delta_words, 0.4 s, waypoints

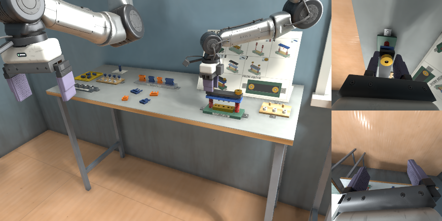R -265 185 470, 0 100 0, -99 0 16, 94. L 150 393 927, 1 100 0, 55 -1 83, 36. Base. Camera 1304, -4 47 88, 100 8 0

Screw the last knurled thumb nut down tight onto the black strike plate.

R right 0 L left 1 ccw 51 B500500500
